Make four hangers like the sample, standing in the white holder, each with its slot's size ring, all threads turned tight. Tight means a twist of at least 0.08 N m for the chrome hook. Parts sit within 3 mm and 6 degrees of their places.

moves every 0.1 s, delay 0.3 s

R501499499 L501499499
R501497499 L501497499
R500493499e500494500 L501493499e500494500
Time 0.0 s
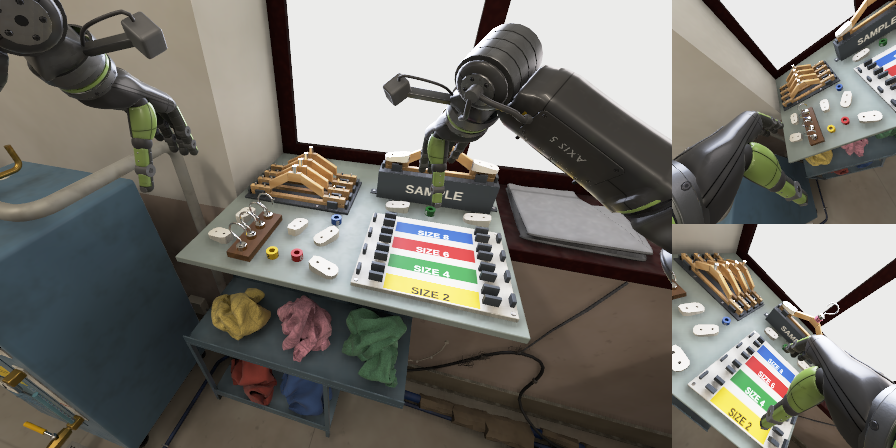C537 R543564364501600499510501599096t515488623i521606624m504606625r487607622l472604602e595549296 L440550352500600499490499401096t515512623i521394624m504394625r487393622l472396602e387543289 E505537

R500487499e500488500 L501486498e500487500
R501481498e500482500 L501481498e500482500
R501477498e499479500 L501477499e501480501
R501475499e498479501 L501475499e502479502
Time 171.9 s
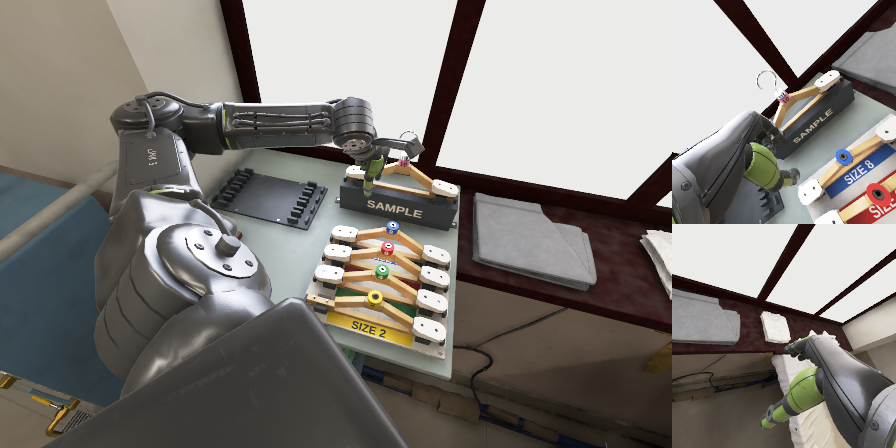C548 R631561287500600499581501558096t515488623i521606624m504606625r487607622l472604602e613546203 L523611381500600499456499410029t515484625i515423626m506457574r490460566l478461560e435559347 E554548

B551465491
B547468492
B542471493
B536475493
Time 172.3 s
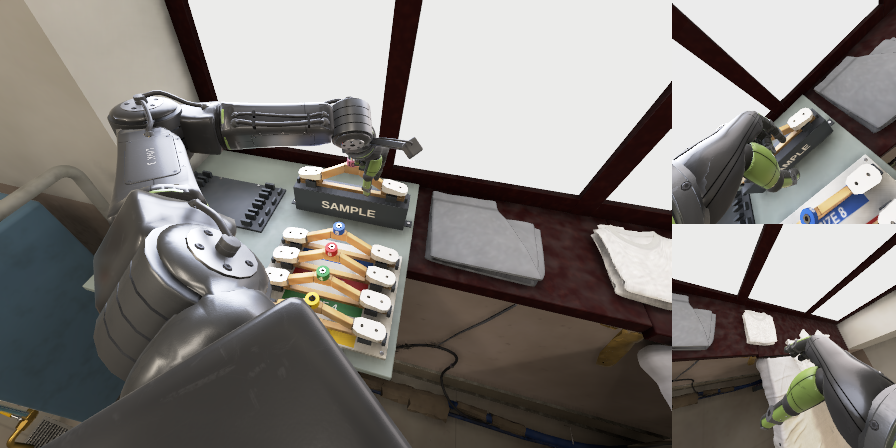C548 R630561287500600499581501558096t515488623i521606624m504606625r487607622l472604602e613546203 L522611381500600499456499410029t515484625i515423626m506457574r490460566l478461560e434558347 E554548

B529480495
B521486496
B512492498
hold
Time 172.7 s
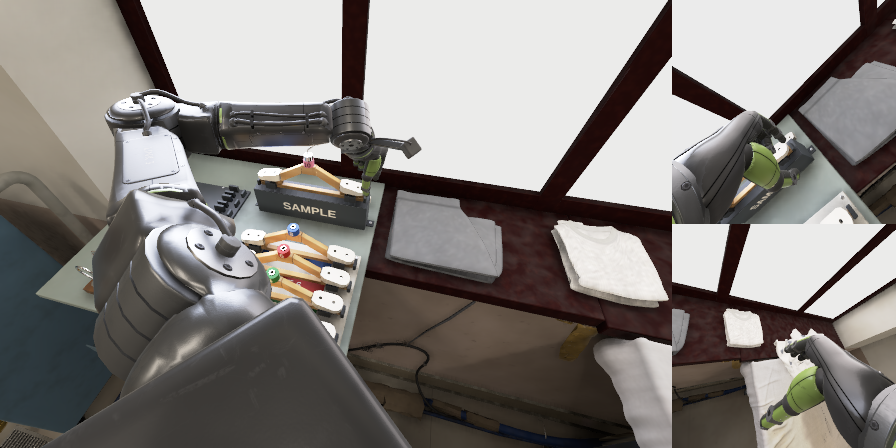C548 R629561287500600499581501558096t515488623i521606624m504606625r487607622l472604602e612545203 L521611381500600499456499410029t515484625i515423626m506457574r490460566l478461560e433558347 E554548

hold
L500497509500499501500t500501500i500499500 B500500500
L506498521500497503500
L511508535499494506500i500499500
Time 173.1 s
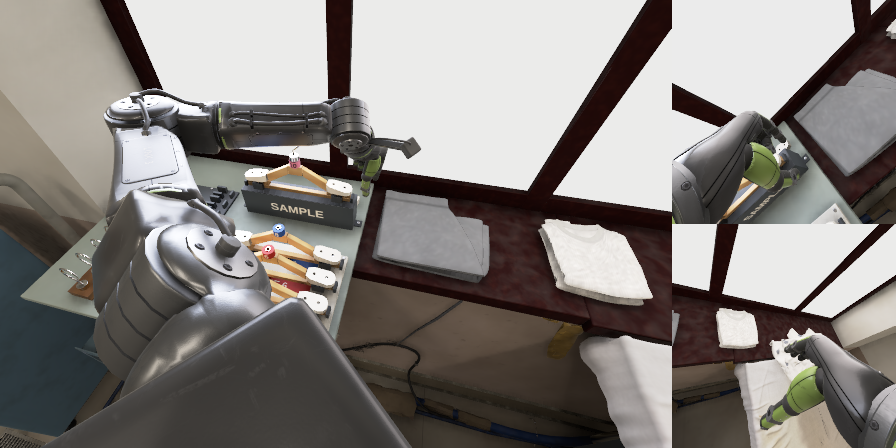C548 R629561286500600499581501558096t515488623i521606624m504606625r487607622l472604602e613545203 L521611381500600499456499410029t515484625i515423626m506457574r490460566l478461560e433558347 E554548

L509520547499492508500
L500529552499491509500
L489533551499491508500
L481536544499492507500
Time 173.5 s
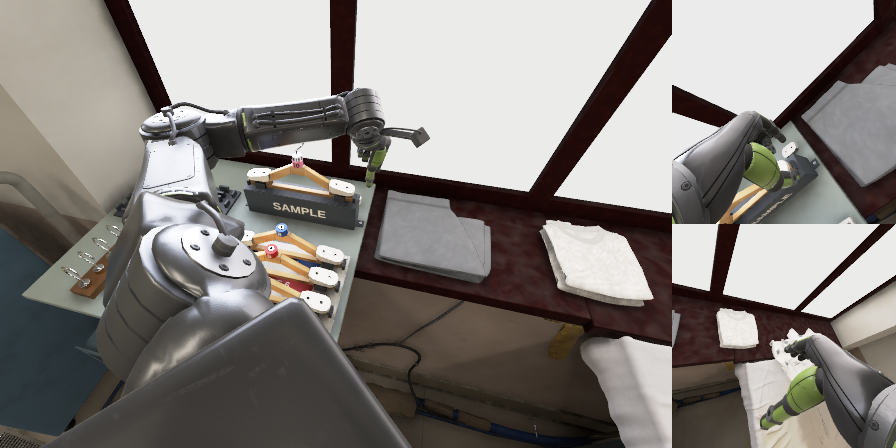C548 R631561287500600499581501558096t515488623i521606624m504606625r487607622l472604602e613546204 L525615396492600497463495407030t515484625i515422626m506457574r490460566l478461560e445568351 E554548

L479536536500493507500
L481534527500495505500
L486529518500496503500
L491522509501498502500
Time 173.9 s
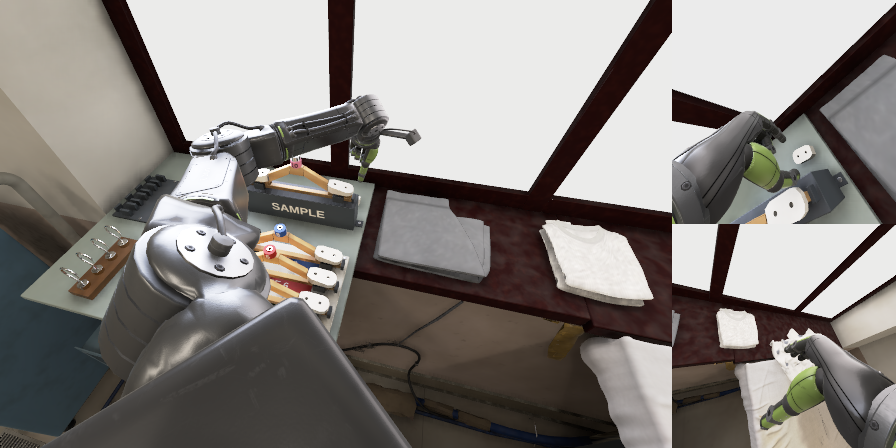C548 R630561287500600499581500558096t515488623i521606624m504606625r487607622l472604602e613546203 L519631416481598493476488404030t515484625i515422626m506457574r490460566l478461560e458575352 E554548

L496514503501499501500
L497506500
hold
L499498499
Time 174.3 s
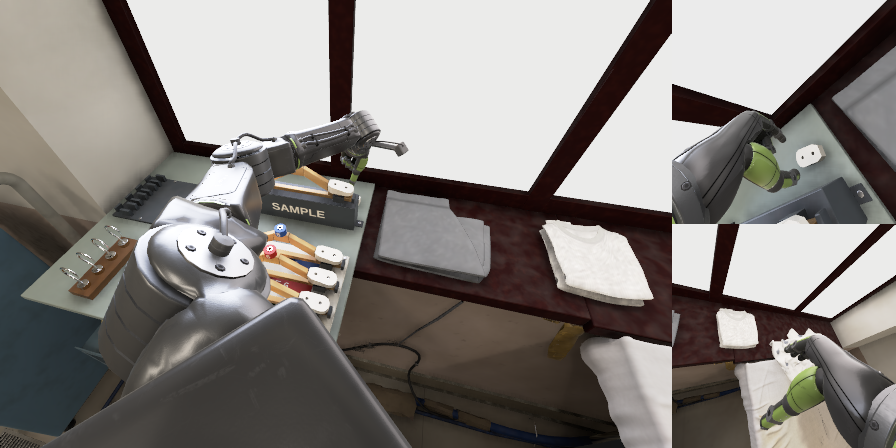C548 R630561287500600499581501558096t515488623i521606624m504606625r487607622l472604602e613546203 L514642421478597491480487403030t515484625i515422626m506457574r490460566l478461560e462579351 E554548

hold
L500499499
L501503499
L500508498
L500514498
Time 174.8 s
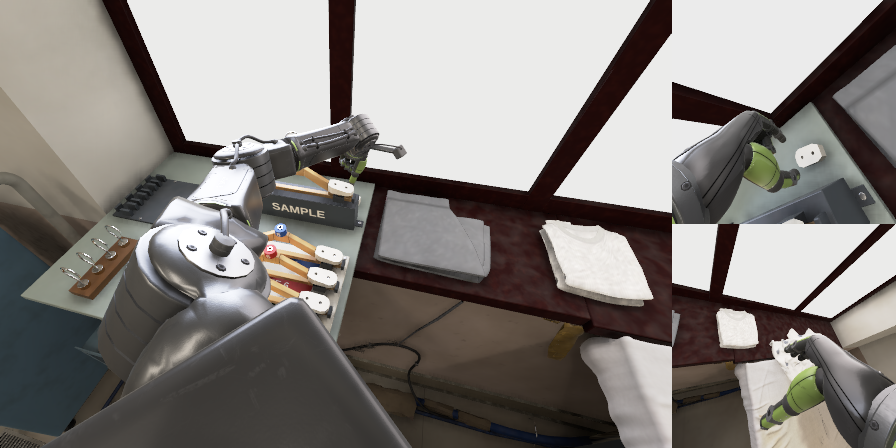C548 R630561287500600499581501558096t515488623i521606624m504606625r487607622l472604602e613546203 L514642421478597492480487403030t515484625i515422626m506457574r490460566l478461560e462580351 E554548

L500518499
L501521498
L501520498
L500517499
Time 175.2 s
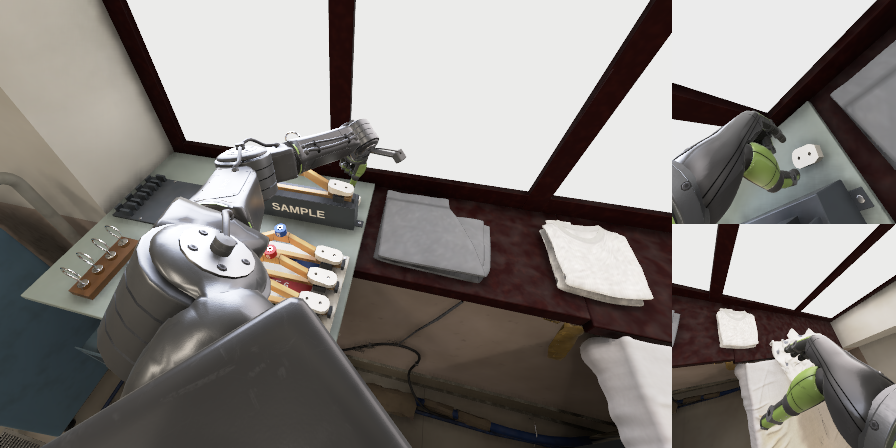C548 R630561287500600499581501558096t515488623i521606624m504606625r487607622l472604602e613546203 L514648421478597492480487403030t515484625i515422626m506457574r490460566l478461560e464582350 E554548

L499514499e508504499
L500509498
L500505498501501500500
hold
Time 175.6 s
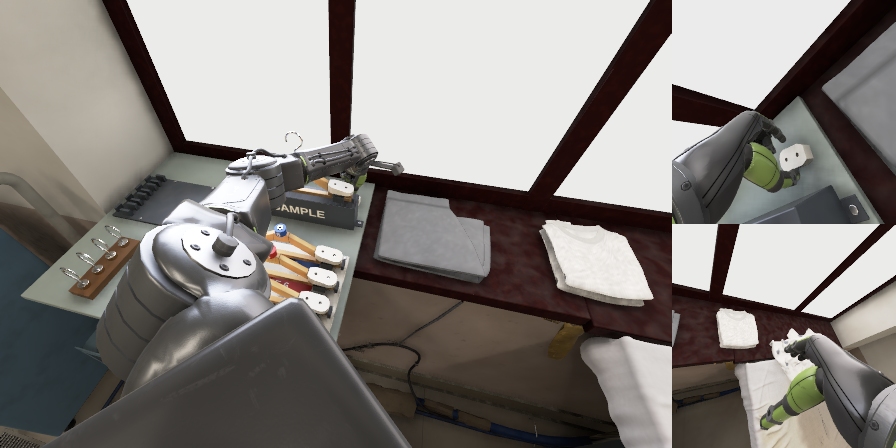C548 R630561287500600499581501558096t515488623i521606624m504606625r487607622l472604602e613546203 L514657421478597492480487403030t515484625i515422626m506457574r490460566l478461560e467585349 E554548

hold
L500498499
hold
Lt500494500i500505500
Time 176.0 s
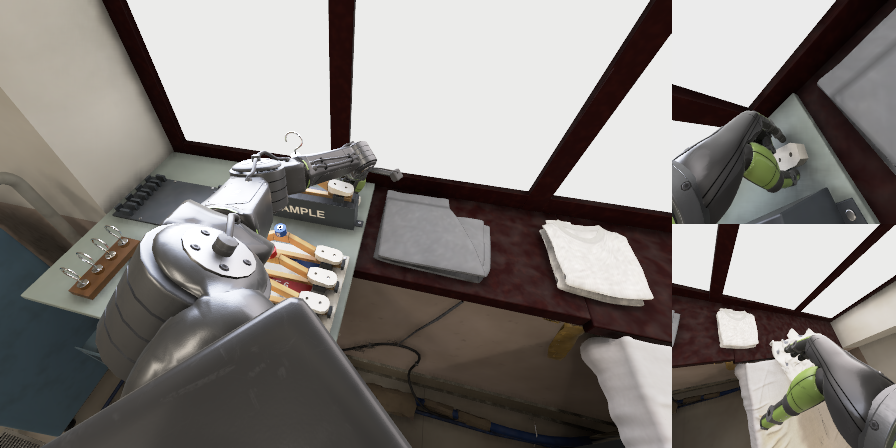C548 R630561287500600499581501558096t515488623i521606624m504606625r487607622l472604602e613545203 L515659421478597492479488403030t515484625i515422626m506457574r490460566l478461560e467586349 E554548

L500499498
L500499498500499500500i500506500
Lt500495500i500506500
Lt500495500
L499499498t500499500i500502500
Lt501487497i502514497m500500499r500500498l501499499
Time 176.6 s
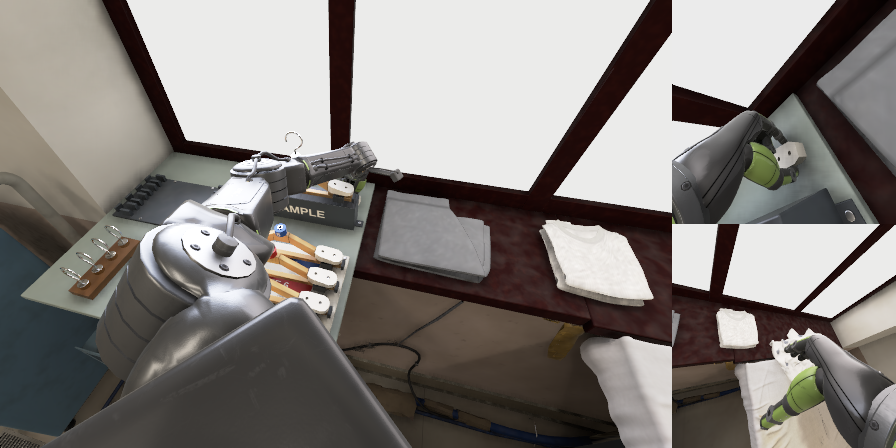C548 R630561287500600499581501558096t515488623i521606624m504606625r487607622l472604602e613545203 L515659421478597492480488403022t515479625i515428626m507457574r490460566l478461560e468586349 E554548

Lt502476493i504525492m500500497r500500497l501499497
Lt502476493i504525492
L500499499i503523493m500500497r500500497l501500497
Lt501479494i502522493m500500497r500500497
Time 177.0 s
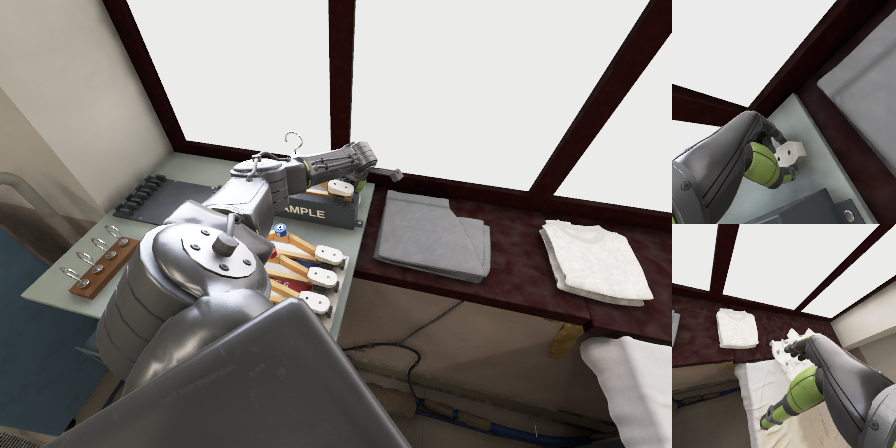C548 R630561287500600499581501558096t515488623i521606624m504606625r487607622l472604602e613545203 L515659421478597492480488403018t515477625i515430626m507457573r490459565l479461559e468586349 E554548

Lt501480495i502521494m500500497l500500498
L499497499t501483496i502518495m500500497r500500497l500500498
L499485499t501485496i502516496m500500497l500500498
L499470499t501487497i501515497m500500497r500499497l500499498
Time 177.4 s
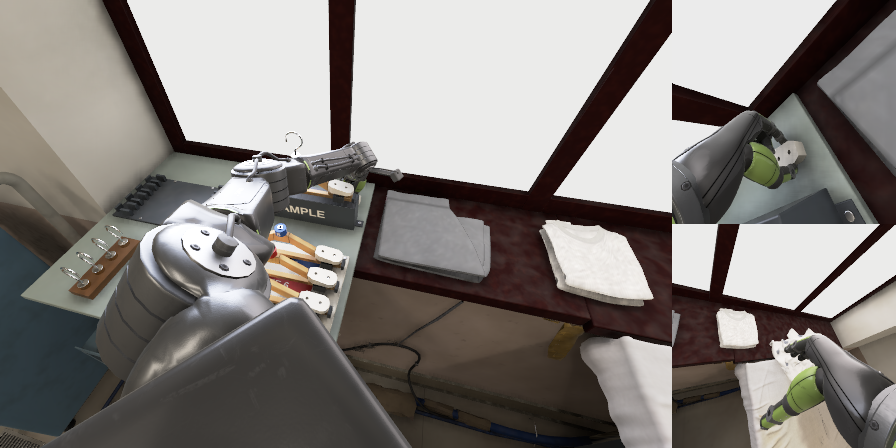C548 R630561287500600499581501558096t515488623i521606624m504606625r487607622l472604602e613545204 L515659421478597492480488403018t515476624i515431625m507457569r490460561l479460556e468586349 E554548

L500454498t501488497i501514497m500500497l500499498
L500445498i502513497r500499498l500499498
L499447498t501489498i502512497m500499498r500499498
L500453495t500490498i501511497l500499499
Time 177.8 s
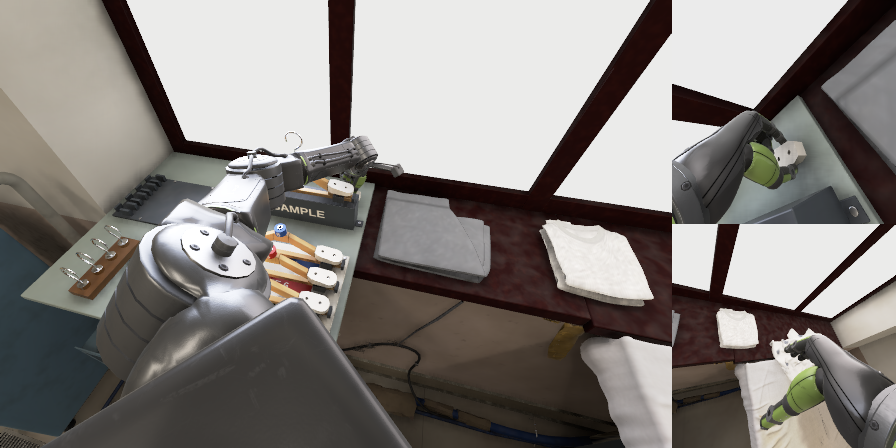C548 R630561287500600499581501558096t515488623i521606624m504606625r487607622l472604602e613545203 L514651421478597492480488403018t515476624i515430626m507457565r490459558l479460553e463581350 E554548

L500456483500500498500m500499499r499499499
L499458469501500496500r499499499e472481499
L497461456502500495500e464476496
L498465447502500494500e466477494
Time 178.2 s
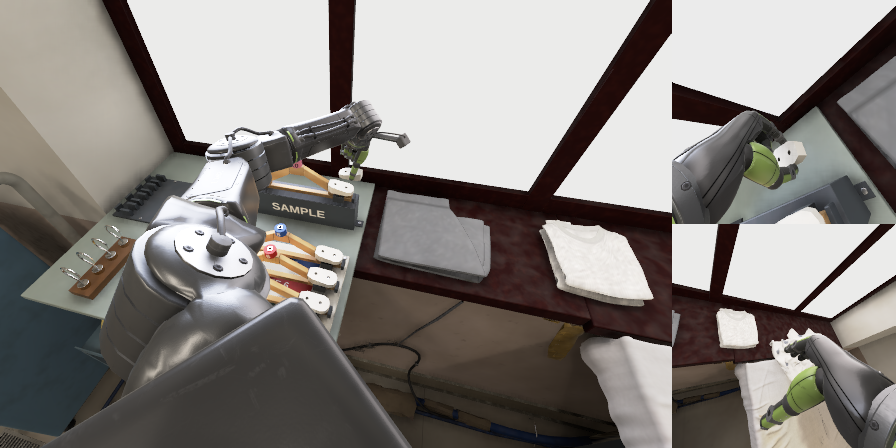C548 R630561287500600499581501558096t515488623i521606624m504606625r487607622l472604602e613546203 L515629420479597493480488403019t515477624i515431625m507456563r490458556l478459551e457574352 E554548

L498471442501500493500
L499475441501500493500
L499481442501500493500
L499488446501500493500
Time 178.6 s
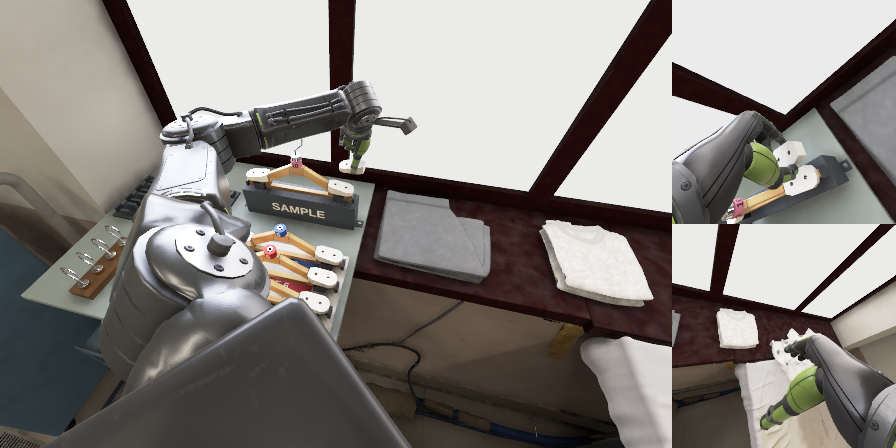C548 R630561287500600499581501558096t515488623i521606624m504606625r487607622l472604602e613546203 L514614401487599496479493402019t515477624i514431625m507455563r490457556l478458551e441564349 E554548

L499498455501500494500
L499505465500500495500
L500509478
L500510490500500499500
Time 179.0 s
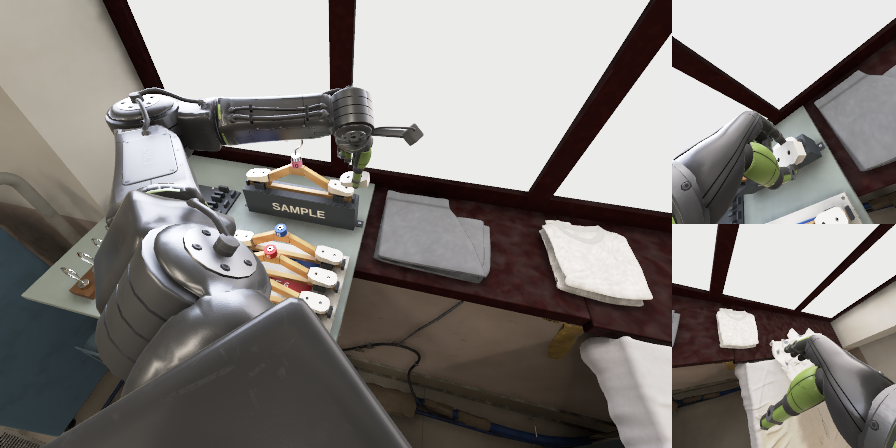C548 R630561287500600499581501558096t515488623i521606624m504606625r487607622l472604602e613546204 L514607377497600499479499402019t515477624i514431625m507455563r490457556l478458551e432555346 E554548

L500507496
L500501498
hold
hold
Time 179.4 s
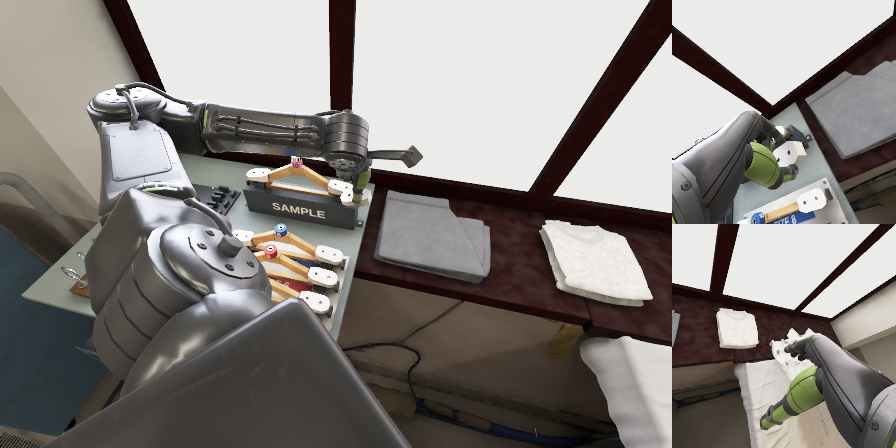C548 R630561287500600499581501558096t515488623i521606624m504606625r487607622l472604602e613546204 L514611370500600500479500402019t515477624i514431625m507455563r490457556l478458551e431555345 E554548

hold
B495503501
B487509502
B478515504
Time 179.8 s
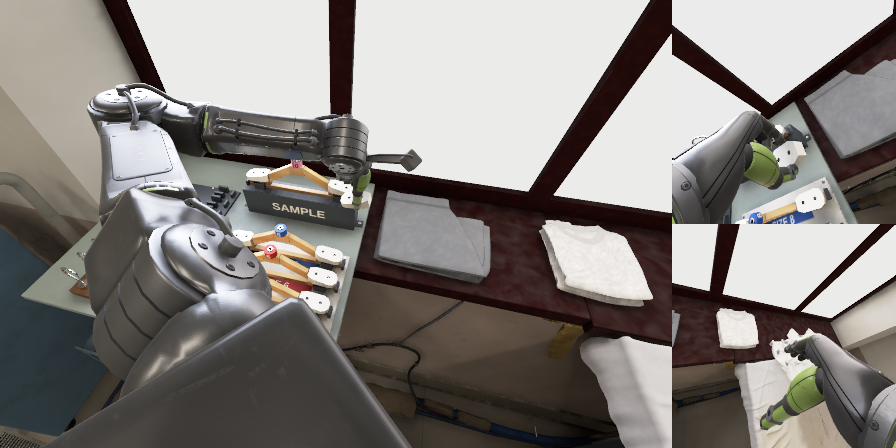C548 R630561287500600499581501558096t515488623i521606624m504606625r487607622l472604602e613546204 L514611370500600499479499402019t515477624i514431625m507455563r490457556l478458551e431555345 E554548

B469521505
B461526506
B454530507
B450532509
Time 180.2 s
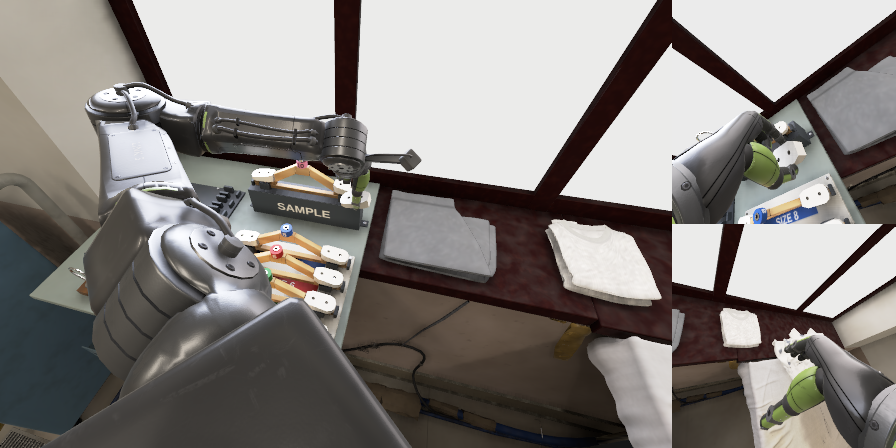C548 R629562287499600499581501558096t515488623i521606624m504606625r487607622l472604602e609545203 L512611369500600499479499402019t515477624i514431625m507455563r490457556l478458551e425554345 E554548

B447535509
Lt499490498i502511498r500499500 B446536509
B446536509
B448534509
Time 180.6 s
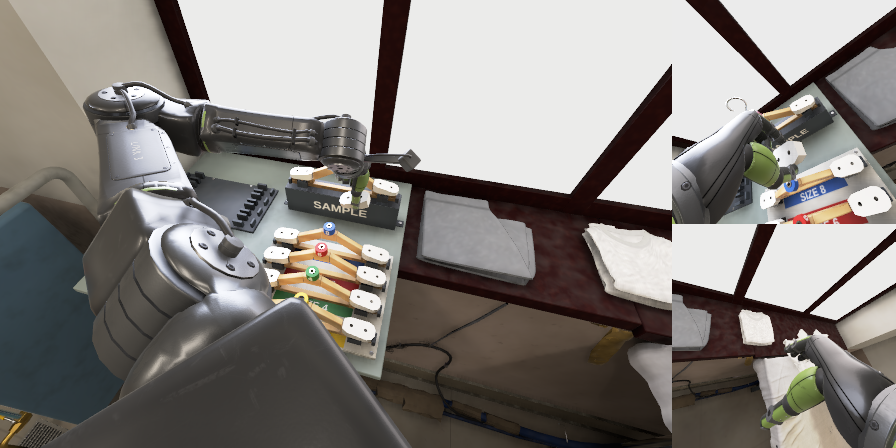C548 R630561287500600499581500558096t515488623i521606624m504606625r487607622l472604602e609546204 L513611370500600499479499402019t515477624i514431625m507455563r490457556l478458551e427554345 E554548

B452532508
B456529507
B463524506
B470519505
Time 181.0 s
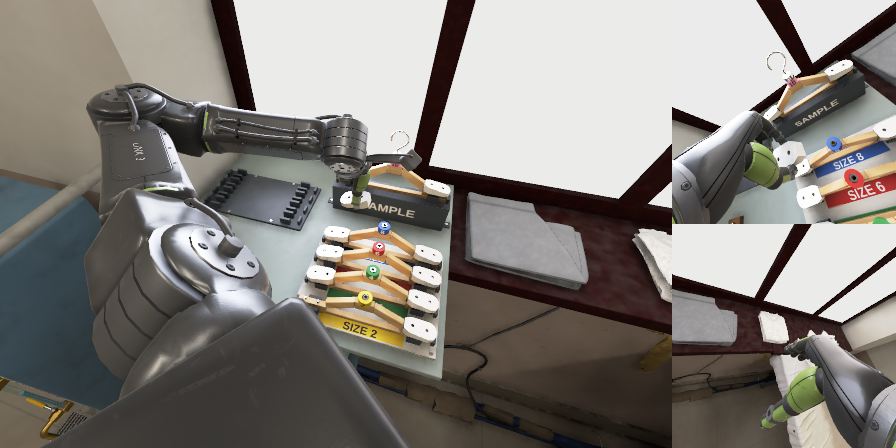C548 R630561287500600499581500558096t515488623i521606624m504606625r487607622l472604602e611546204 L514611370500600499479499402019t514477624i515430626m507455563r490457556l478458551e428555345 E554548

B479514504
B488508502
hold
hold
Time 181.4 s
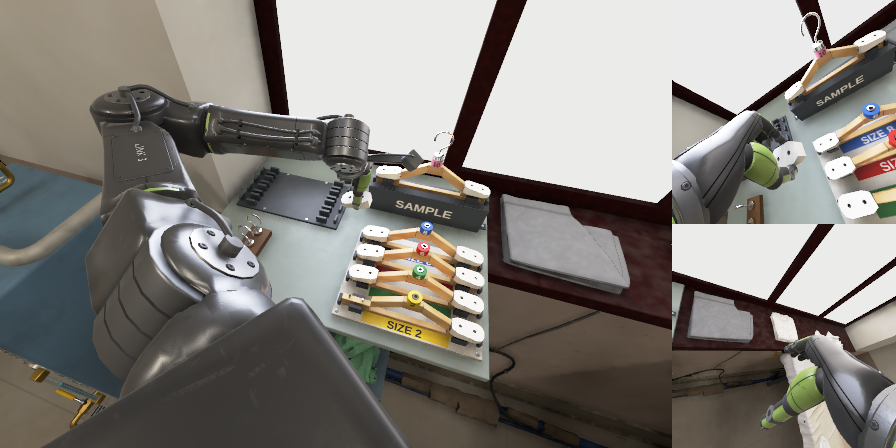C548 R631561287500600499581500558096t515488623i521606624m504606625r487607622l472604602e614546204 L515611370501600499479500402019t514477624i515430626m507455563r490457556l478458551e432555345 E554548

hold
hold
hold
hold
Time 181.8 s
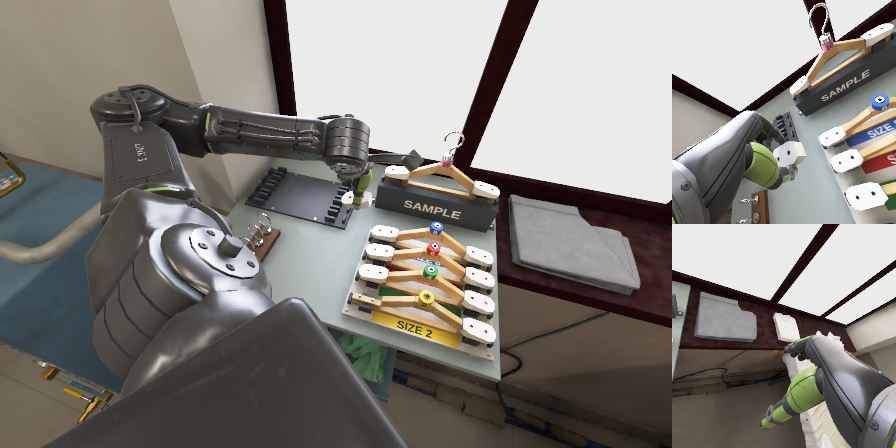C548 R631561287500600499581501558096t515488623i521606624m504606625r487607622l472604602e613546203 L514611370500600499479499402019t514477624i515430626m507455563r490457556l478458551e432555345 E554548

hold
hold
hold
R500499498 L502498490500500501500t501490498
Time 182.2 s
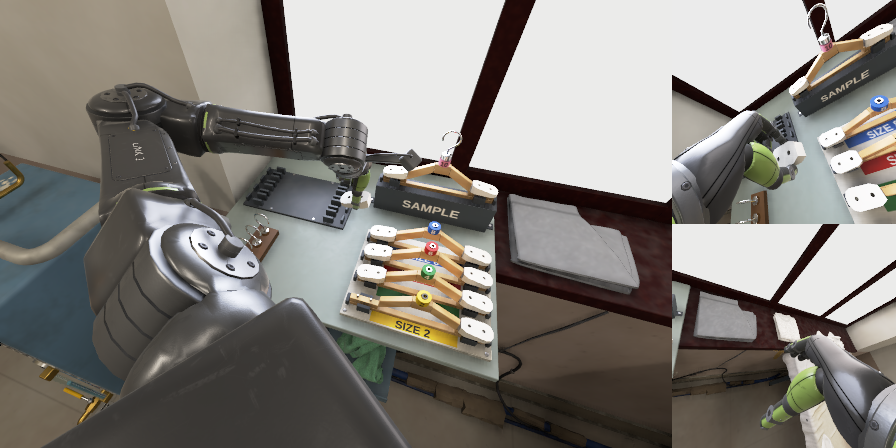C548 R630561287500600499581500558096t515488623i521606624m504606625r487607622l472604602e613546204 L514611370500600499479499402019t514477624i515430626m507455563r490457556l478458551e431554345 E554548

L503500480499500503500
L505510467499499505500
L507522457499499507500
L508532452498499508500
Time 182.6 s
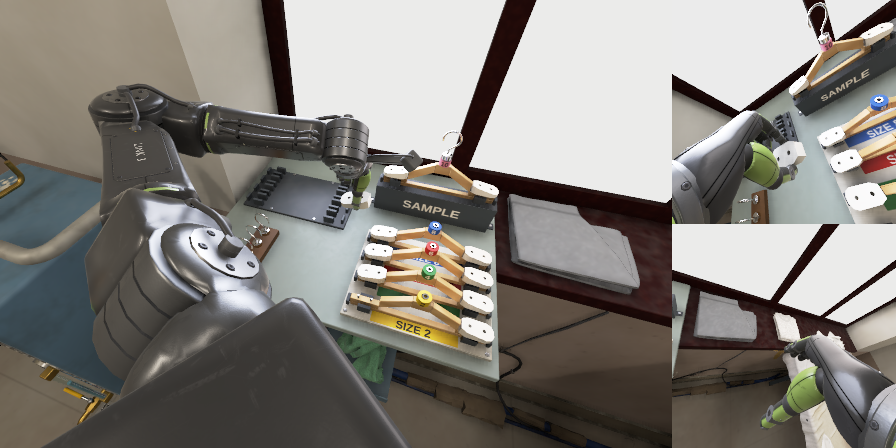C548 R630561287500600499581501558096t515488623i521606624m504606625r487607622l472604602e613546204 L514611367499600499479499402019t514477624i515430626m507455563r490457556l478458551e432556346 E554548

L508536451498498508500
L508536455499499508500
L507535460499499507500
L505531468498499505500
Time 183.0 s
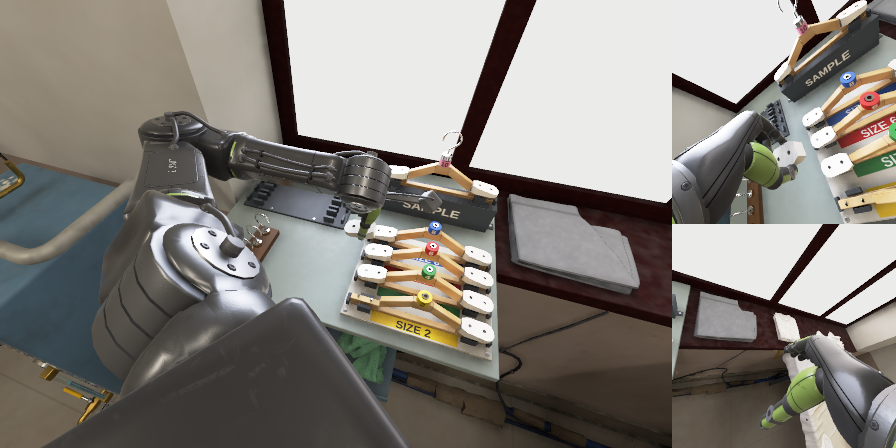C548 R630561287500600499581501558096t515488623i521606624m504606625r487607622l472604602e613546204 L517622349489599496481494402019t515477624i515430626m507455563r490457556l478458551e446574349 E554548

L503526476498500504500
L501519486e510513495
L500512492500500501500e506506498
L500506497t502489498
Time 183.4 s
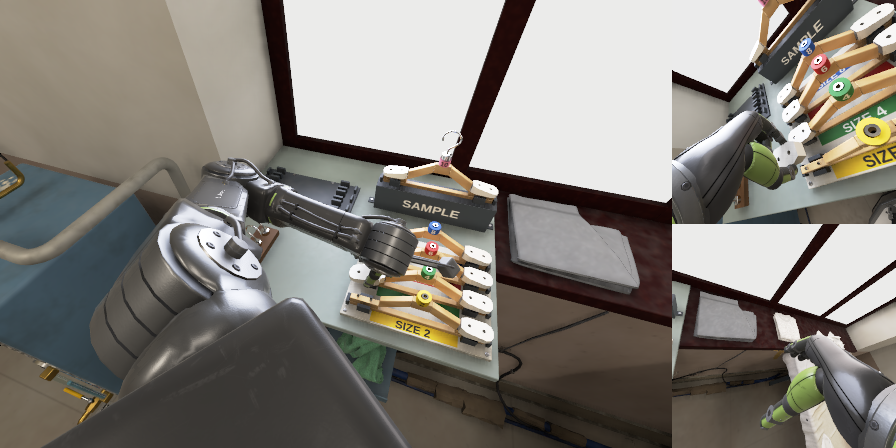C548 R630561287500600499581501558096t515488623i521606624m504606625r487607622l472604602e613546204 L518637333479598494483491402019t515477624i515430626m507455563r490457556l478458551e457589346 E554548

R500499499 L500501499
hold
hold
hold
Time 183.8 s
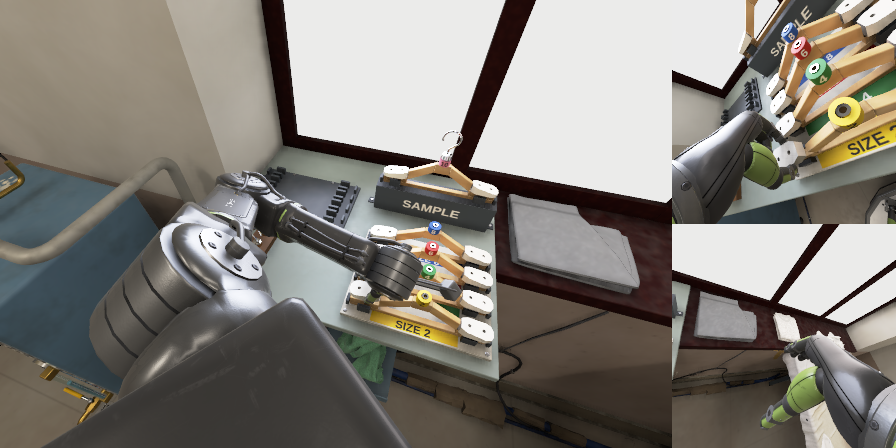C548 R630561287500600499581501558096t515488623i521606624m504606625r487607622l472604602e613545204 L519642330478597494483490402019t515477624i515430626m507455563r490457556l478458551e458591346 E554548

hold
hold
L500498500
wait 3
L499503498500501500500
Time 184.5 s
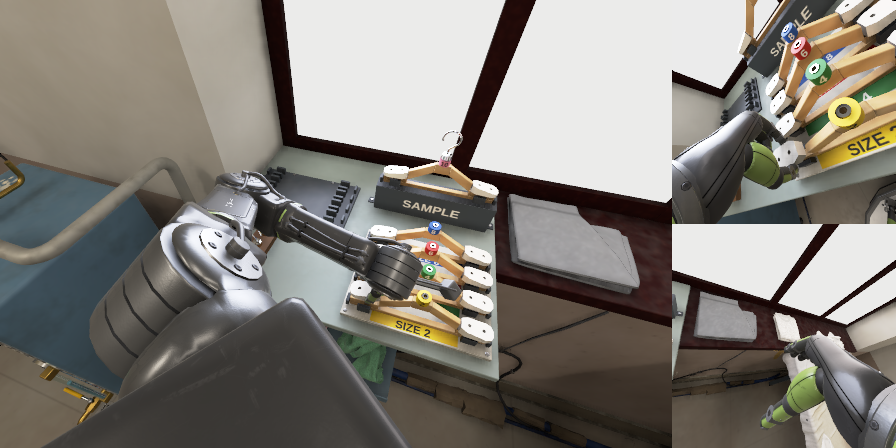C548 R630561287500600499581501558096t515488623i521606624m504606625r487607622l472604602e613545204 L519642331478597494483490402019t516477624i515430626m507455563r490457556l478458551e458591346 E554548

L498507498500503500500
L498508499
L499508499
L500508499t500490498
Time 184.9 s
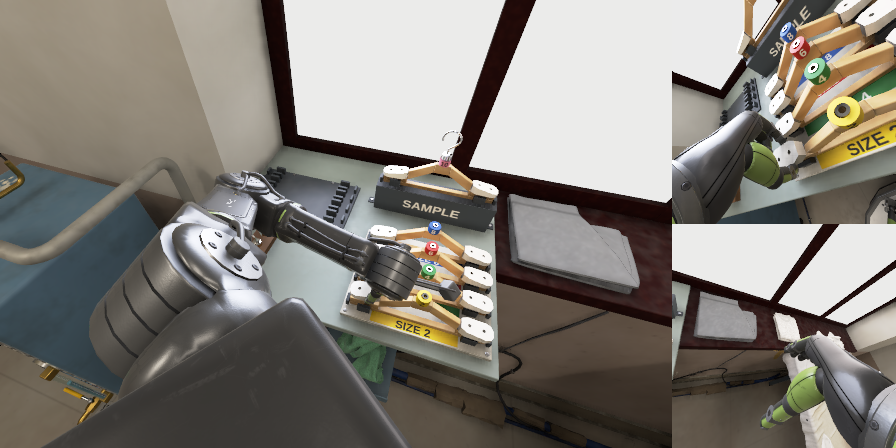C548 R630561287500600499581501558096t515488623i521606624m504606625r487607622l472604602e613545204 L519644331478597494481490402019t516477624i515430626m507455563r490457556l478458551e457591346 E554548

L500507499
L500505498
L500504498
hold
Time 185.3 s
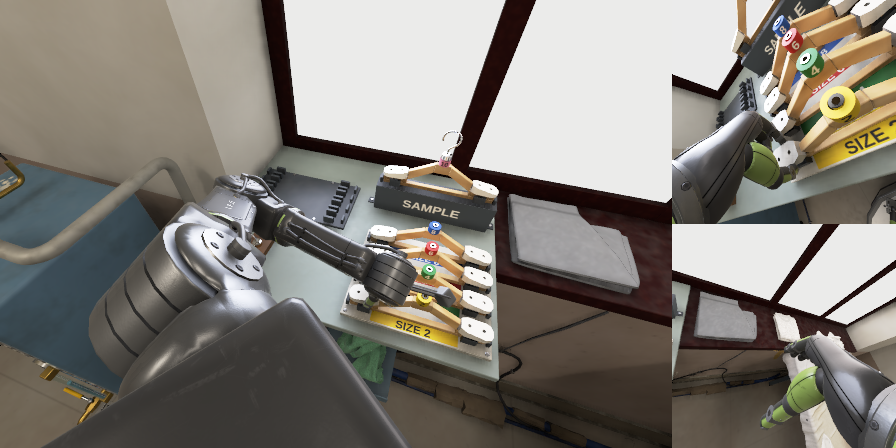C548 R630561287500600499581501558096t515488623i521606624m504606625r487607622l472604602e613545204 L519648331478597494480490403019t516477624i515430626m507455563r490457556l478458551e457592345 E554548

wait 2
Lt500495499i501506499
Lt500501500i500501500
Lt500502500i500498500
L499497499t500504500i500496500
L499487499t500504500i500494500m500501503r500501502l500501501
L499475502500502500500t500503500i500496500m500501506r500500504l501503503
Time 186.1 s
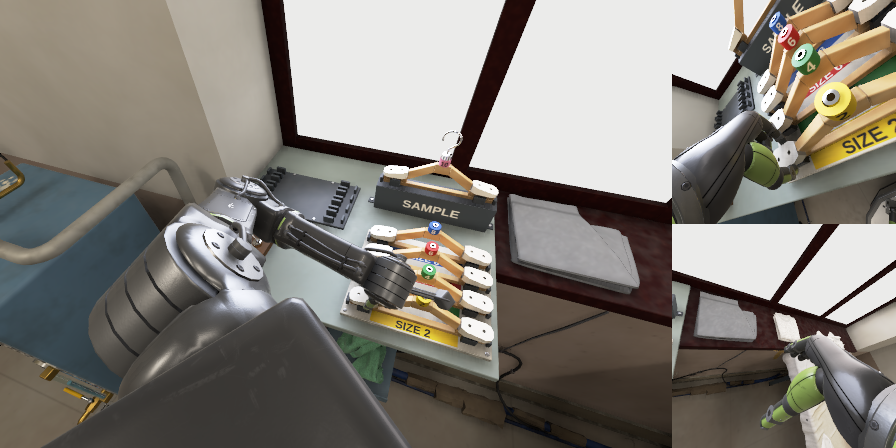C548 R630561287500600499581501558096t515488623i521606624m504606625r487607622l472604602e613545204 L519649330478597494480490403021t515478625i515430626m507455563r490457556l478458551e457593345 E554548

L498468512500510498500t500501500m500500506r500501504l500501504
L495466522501518496500m500500506r500503504l500501503
L489472528500524494500i500501500m500500505r500503504l500500502
L485480529499528493500m500500504r500501505l500499503
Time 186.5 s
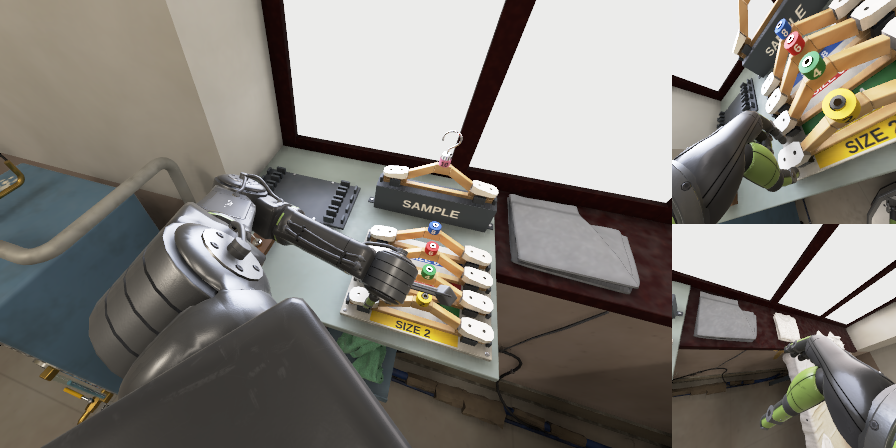C548 R630561287500600499581501558096t515488623i521606624m504606625r487607622l472604602e613545204 L518642332478597495477490403027t515482624i515424626m507456567r490457559l478460553e454587347 E554548

L482484529499529493500l501499503
L478488525499529493500r500500502l501500502
L475492520498528494500r500500501
L473496516497526494500l500501501e477446475
